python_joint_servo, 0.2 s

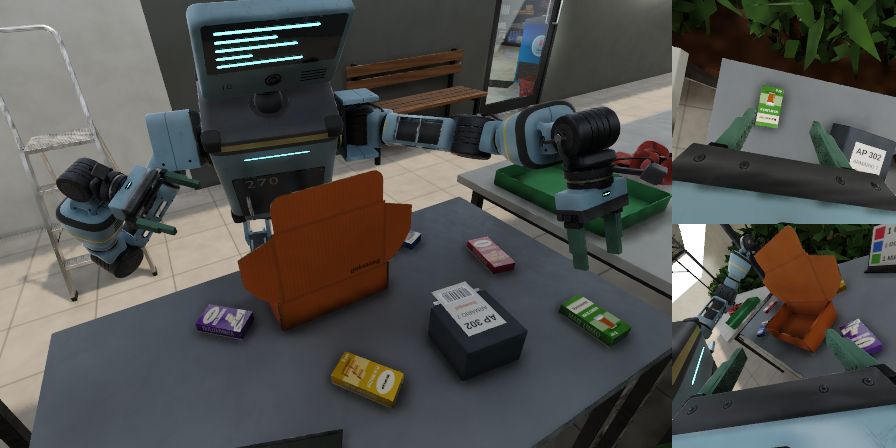R joints 51 38 24 140 -73 85 10, 381 -217 207, 33 90 -29, 83 -42 -37, 110. L joints 126 44 -63 51 -115 89 16, 716 489 164, 40 10 -91, 22 -98 -1, 76. Torso joints 294. Base. Camera 1108 -40 572, -83 16 -54, 23 97 -6
right.servo_j([0.897, 0.657, 0.418, 2.441, -1.267, 1.484, 0.168])
right.gripper.move(0.110)
left.servo_j([2.194, 0.763, -1.107, 0.896, -1.998, 1.549, 0.275])
left.gripper.move(0.076)
torso.move(0.294)
base.move(0.000, 0.000, 0.000)

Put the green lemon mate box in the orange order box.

right.servo_j([0.887, 0.656, 0.441, 2.448, -1.253, 1.489, 0.167])
left.servo_j([2.194, 0.777, -1.105, 0.933, -1.997, 1.561, 0.294])
base.move(0.018, 0.008, 0.026)
